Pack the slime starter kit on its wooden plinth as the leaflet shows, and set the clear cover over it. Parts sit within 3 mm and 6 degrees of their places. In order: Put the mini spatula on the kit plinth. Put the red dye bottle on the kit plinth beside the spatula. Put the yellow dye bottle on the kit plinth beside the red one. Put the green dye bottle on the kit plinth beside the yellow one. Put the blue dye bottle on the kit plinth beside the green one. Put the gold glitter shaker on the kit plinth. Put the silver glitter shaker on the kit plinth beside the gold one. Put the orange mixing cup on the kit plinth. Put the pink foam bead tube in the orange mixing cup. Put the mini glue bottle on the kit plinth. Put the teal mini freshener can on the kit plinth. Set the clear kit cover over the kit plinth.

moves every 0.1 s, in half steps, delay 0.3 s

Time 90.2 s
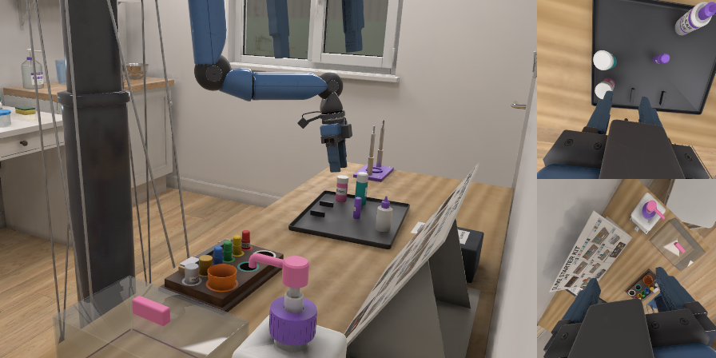C517 R520507425513599491407509463094e452478474 L559597605518598490454499411045e470531597

hold
hold
hold
hold
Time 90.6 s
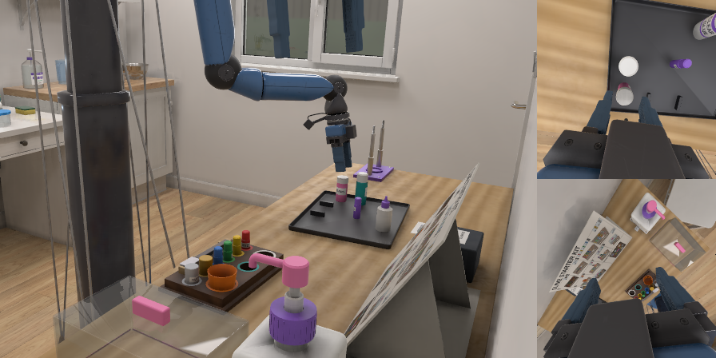C517 R520507425513599491407508463094e452478474 L563600612519598490454500411045e475531599

L503518501
L503534501
L503536501
L500532500
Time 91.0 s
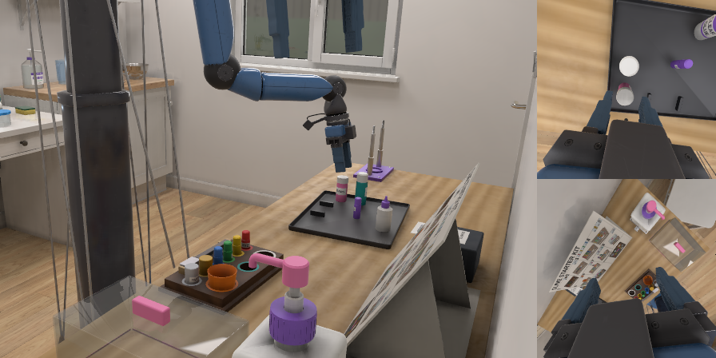C517 R520507425513599491407509463094e452478474 L563600612520598490454500411045e475531598

L498524501
L498516501
L500508500
hold
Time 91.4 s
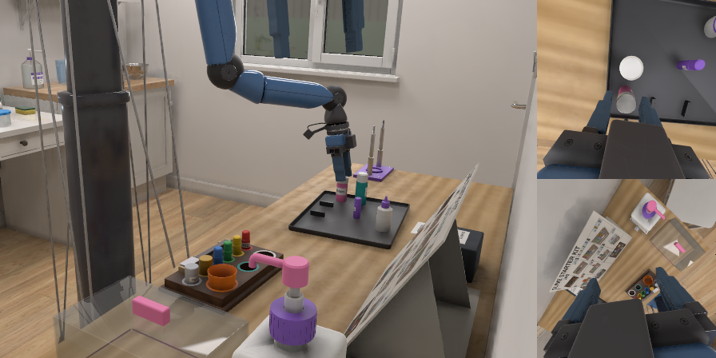C517 R520507425513599491407508463094e452478474 L564608613519598490454500411045e477531599

hold
L500500500500502500483
hold
hold
hold
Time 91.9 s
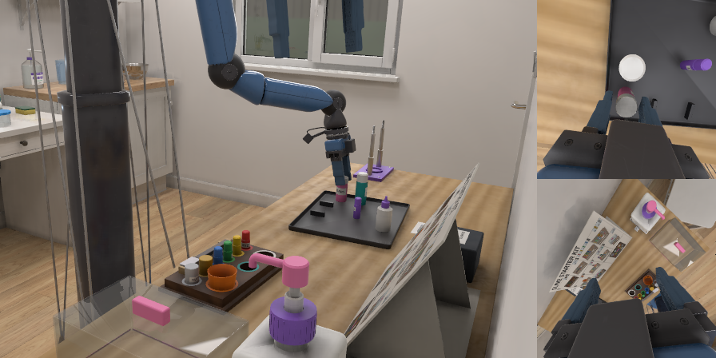C517 R520507425513599491407508463094e452478474 L564610613520598490454500411045e478530599

hold
hold
L497494499500500500495
L495478493501500502500
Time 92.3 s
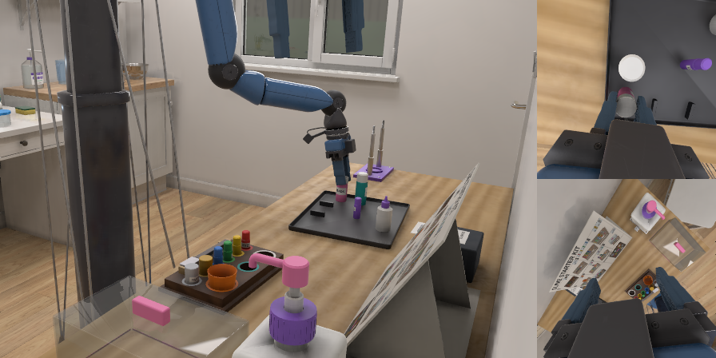C517 R520507425513599491407508463094e452478474 L564610612519598490454500411032e478530599

L488464481
L472462453502500504500
L457470425502500506500
L449482411502500506500
L447490407502500504500
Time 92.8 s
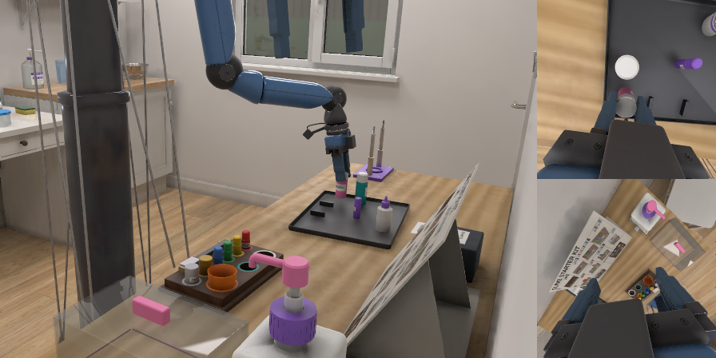C517 R520507425513599491407508463094e452478474 L563606611519598490454500411032e475531598

L447492405500500504500
L447494407500500504500
L447494407500500504500
L448494404500500504500
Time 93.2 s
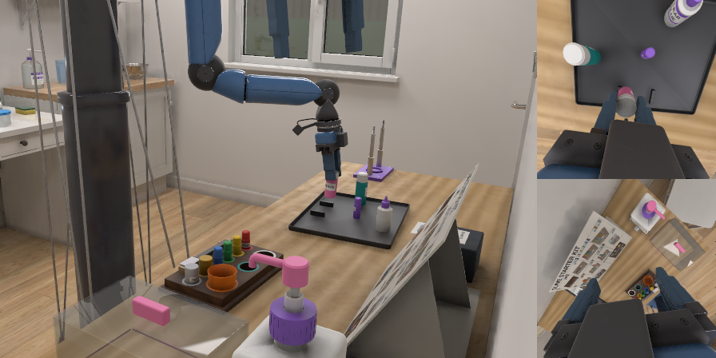C517 R520507425513599491407508463094e452478474 L552601592515599493454501411032e464531596

L448494404500500504500
L447494405
L447494405499500503500
L448494404
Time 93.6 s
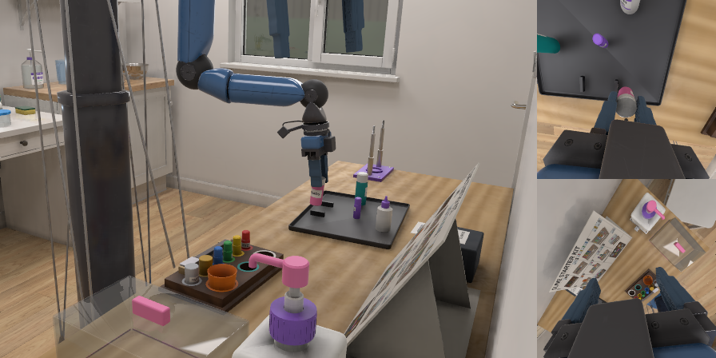C517 R520507425513599491407508463094e452478474 L540599571513599494454501411032e457531598

L449494402
L448494403
L448492404
L450492404
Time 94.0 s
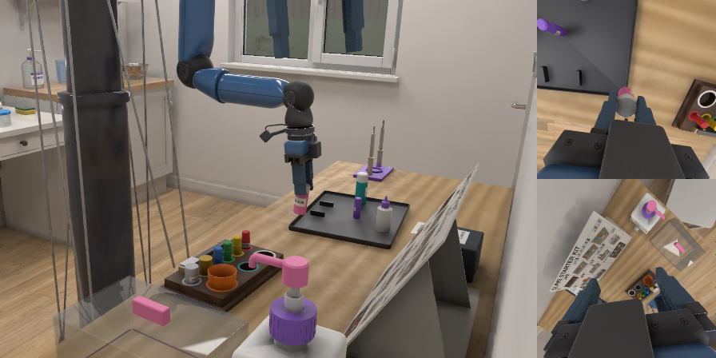C517 R520507425513599491407508463094e452478474 L527598548511599495454501411032e459531601

L449494402497500499500
L449494402
L448492404497500499500
L448492403497500497500
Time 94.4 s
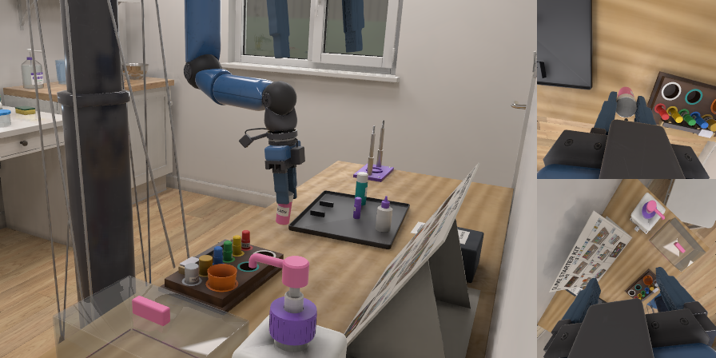C517 R520507425513599491407508463094e452478474 L517596529511599495454501411032e463531597

L449492402497502497500
L449492402497502497500
L450492404497500497500
L451492405497500497500
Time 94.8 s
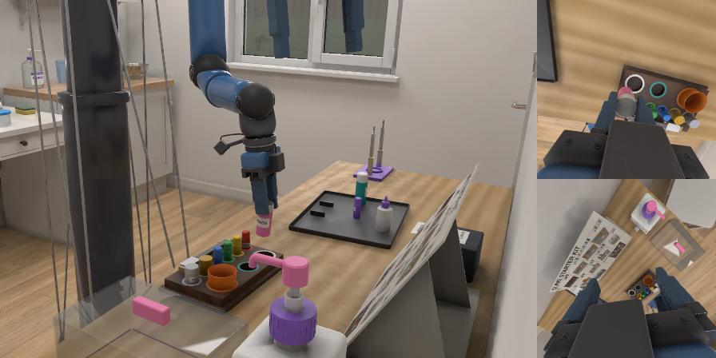C517 R520507425513599491407508463094e452478474 L505595508514599494454501411032e468531587

L454494413497500497500
L461498425497500497500
L470502443497500497500
L480506461
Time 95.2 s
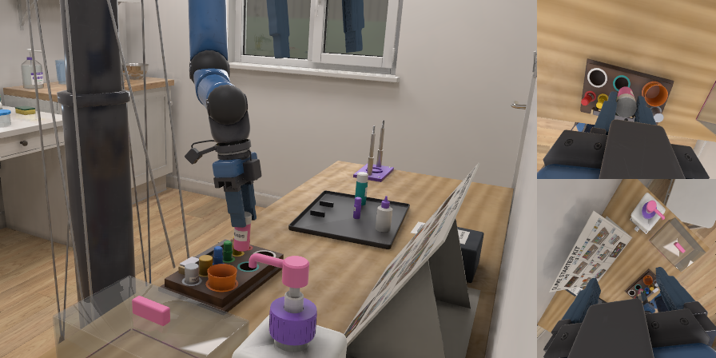C517 R520507425513599491407508463094e452478474 L494593487517598492454500411032e469528570

L487508479
L495506493
L500504500499500498500
hold
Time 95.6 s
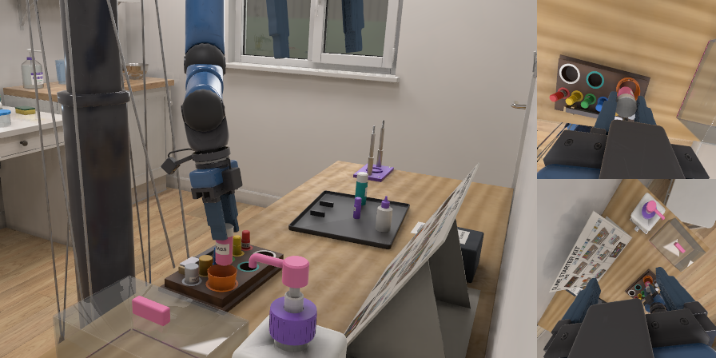C517 R520507425513599491407509463094e452478474 L487594474519598490454500411032e468523558

hold
hold
L497510499
L496522500
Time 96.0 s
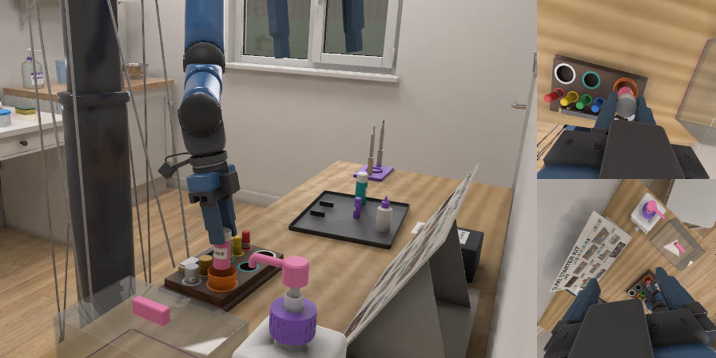C517 R520507425513599491407508463094e452478474 L486595473520598490454500411032e468523557

L498534501
L500540500
L500536500
L500530500
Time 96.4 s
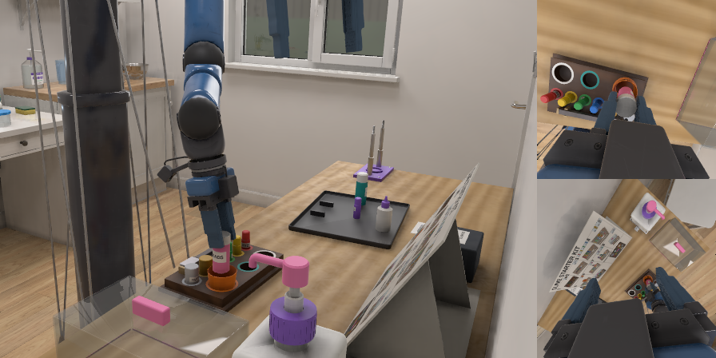C517 R520507425513599491407508463094e452478474 L486599473520598490454500411032e468522556

L500522500
L500512500
hold
hold
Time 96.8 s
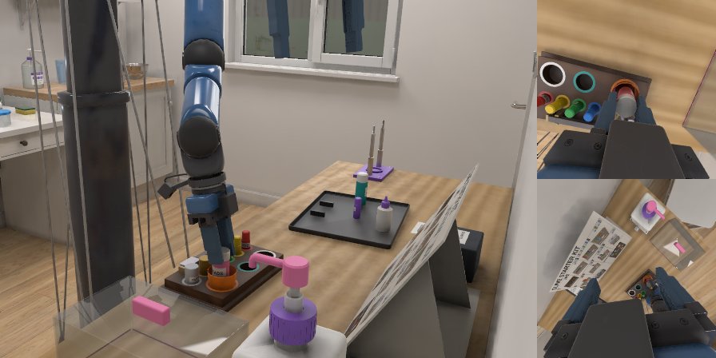C517 R520507425513599491407508463094e452478474 L486606473520598490454500411032e468521553

hold
hold
L501500502500500500510
L500500500500500500507
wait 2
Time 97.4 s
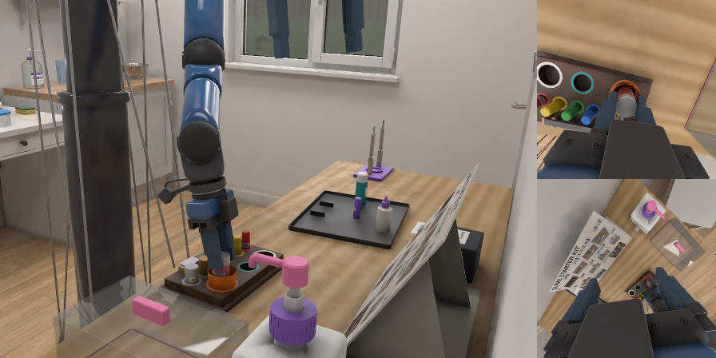C517 R520507425513599491407508463094e452478474 L486608473520598490454500411032e468521553

L499488503
L502468504
L515452516
L538448534
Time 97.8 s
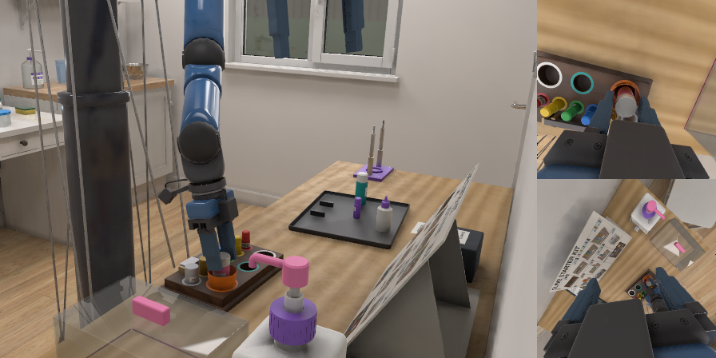C517 R520507425513599491407508463094e452478474 L486608473520598490454500411039e468521552

L556458553
L569476565
L576492571
L578498570
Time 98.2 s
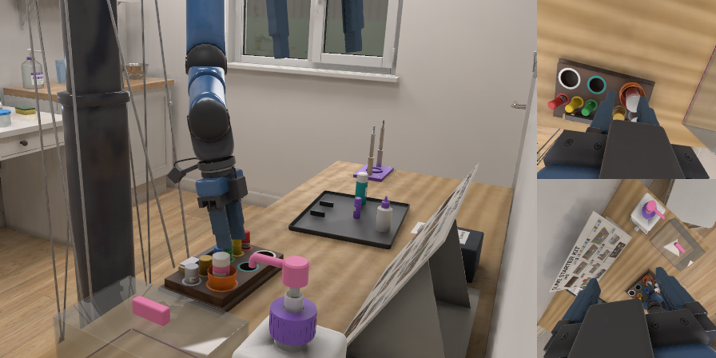C517 R520507425513599491407509463094e452478474 L491597478520597490454500411039e469524560

L578500570500500500511
L575500569
L575500569
L576500571
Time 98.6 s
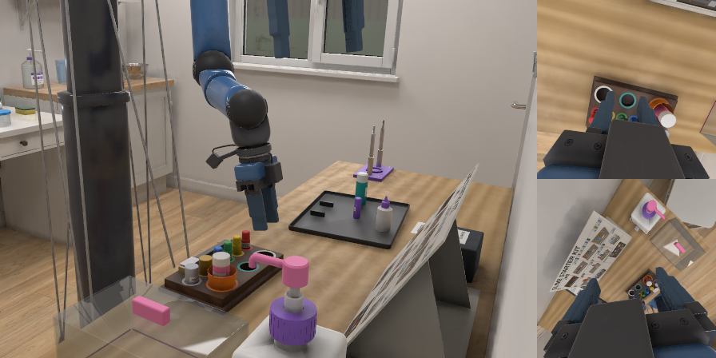C517 R520507425513599491407509463094e452478474 L508595493519598489454499411039e471528573

L576500571
L575500569
L575500569
L576500571
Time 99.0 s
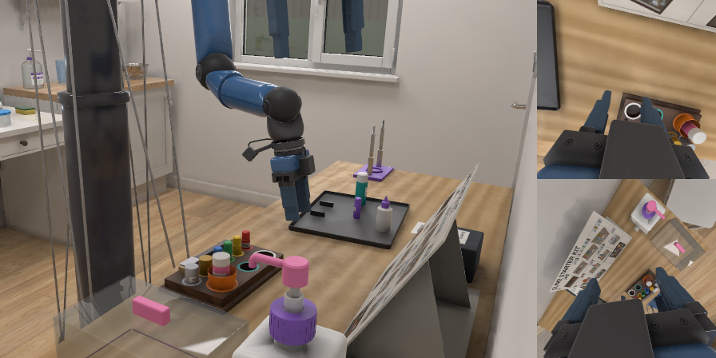C517 R520507425513599491407509463094e452478474 L525595508519598489454499411050e472530582

L577500568
L577500568
L575500569
L575500569
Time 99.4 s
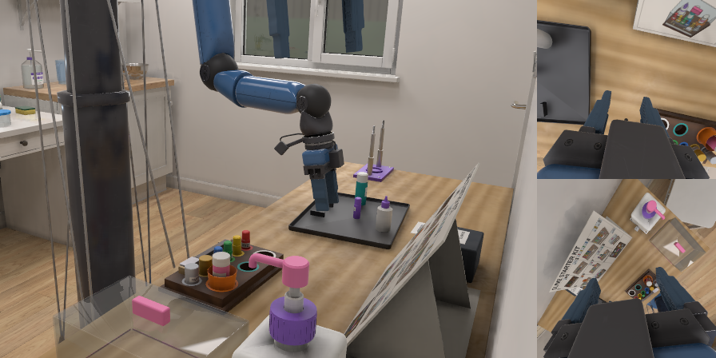C517 R520507425513599491407509463094e452478474 L543596524519598489454499411050e474530585

L577498568
L578498570
L573500568
L568500561
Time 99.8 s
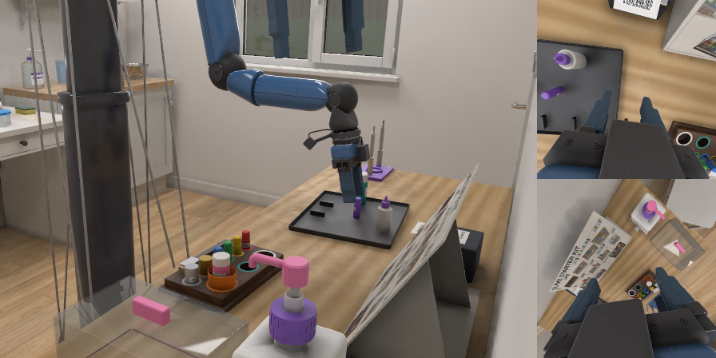C517 R520507425513599491407509463094e452478474 L560596539519598489454499411050e479530586

L559500554
L548502543
L534506531
L521508520
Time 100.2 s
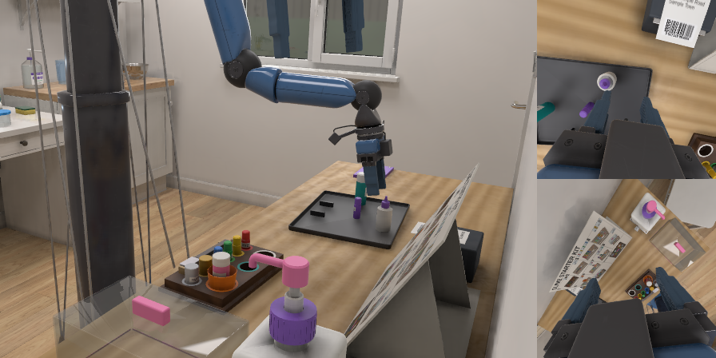C517 R520507425513599491407509463094e452478474 L576596553519598489454499411050e489528586

L511506511
hold
hold
hold
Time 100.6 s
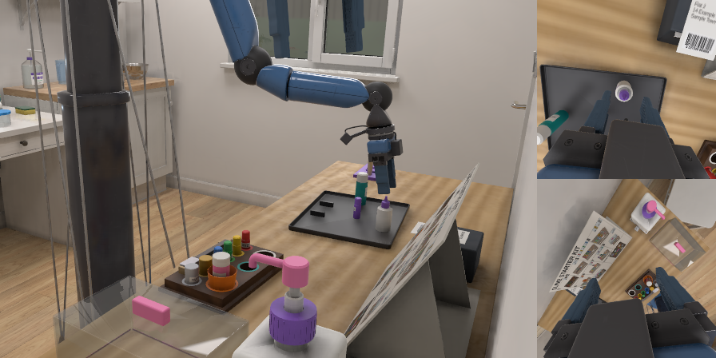C517 R520507425513599491407508463094e452478474 L583597559519598489454499411050e495526587

hold
L500520500
L500542500
L500548500
L500546500
